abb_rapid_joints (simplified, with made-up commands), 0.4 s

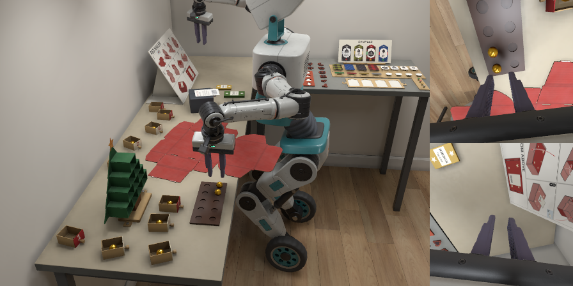R joints 128 34 -111 75 104 -106 -45, 526 -305 1016, 7 -27 -96, 98 -16 12, 26. L joints 77 124 -74 83 110 -103 61, 130 649 867, 5 -25 -97, 99 14 1, 31. Torso joints 218. Base. Camera -248 1725 1649, 29 -81 -50, -95 -32 -3
T_ROB_R: MoveAbsJ [128.2,34.3,-110.8,75.2,103.6,-106.0,-45.4], v10, fine, tool0;
T_ROB_R: g_MoveTo 26.1;
T_ROB_L: MoveAbsJ [76.7,123.6,-73.8,83.0,110.0,-102.7,61.1], v10, fine, tool0;
T_ROB_L: g_MoveTo 30.7;
Set_torso [218.3];
Set_base [0.0,0.0,0.0];

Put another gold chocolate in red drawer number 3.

T_ROB_R: MoveAbsJ [128.2,34.3,-110.8,75.3,103.6,-105.9,-45.4], v10, fine, tool0;
T_ROB_L: MoveAbsJ [72.6,124.6,-74.3,80.7,112.5,-100.4,59.5], v50, fine, tool0;
Set_torso [219.1];
Set_base [-0.2,0.0,0.0];
